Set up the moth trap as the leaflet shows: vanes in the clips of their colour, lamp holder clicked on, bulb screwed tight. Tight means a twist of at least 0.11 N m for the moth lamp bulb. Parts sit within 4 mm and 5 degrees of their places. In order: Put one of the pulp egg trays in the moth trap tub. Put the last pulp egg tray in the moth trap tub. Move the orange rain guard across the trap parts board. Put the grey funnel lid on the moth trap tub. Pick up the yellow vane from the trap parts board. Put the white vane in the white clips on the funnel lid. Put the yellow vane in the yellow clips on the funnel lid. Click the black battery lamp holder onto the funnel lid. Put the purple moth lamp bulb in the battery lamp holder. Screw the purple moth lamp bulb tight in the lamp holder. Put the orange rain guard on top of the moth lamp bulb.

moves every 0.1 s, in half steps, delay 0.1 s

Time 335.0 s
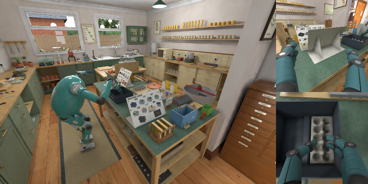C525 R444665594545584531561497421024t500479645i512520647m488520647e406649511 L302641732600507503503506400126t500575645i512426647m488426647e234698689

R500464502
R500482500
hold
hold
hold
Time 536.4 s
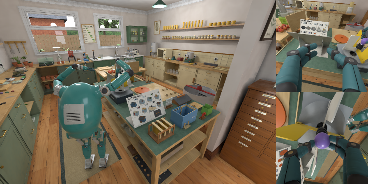C525 R440628614500600499430499428033t500474645i512525646m488524646e479590555 L347604643570536561566499425024t500521646i512480647m488480647e248627592

R500512498498592500500
R500512500498592502500
R498514500498592502500
R498514498496592499500
R500512498496592499500
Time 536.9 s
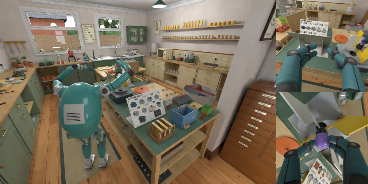C525 R440628614500600500400500505033t500474645i512525646m488524646e479589554 L347604643570536561566499425024t500521646i512480647m488480647e248627592

R500512498498592502500
R500512500498592502500
R500514500498592500500
R498514500498592500500
R498512500498592500500
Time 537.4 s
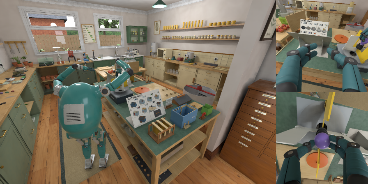C525 R440628614501600499438501579033t500474645i512525646m488524646e478588553 L347604643570536561566499425024t500521646i512480647m488480647e248627592

R500512500498592502500
R500514500498592502500
R500514500498592500500
R500514500498592500500
R500514500498592500500
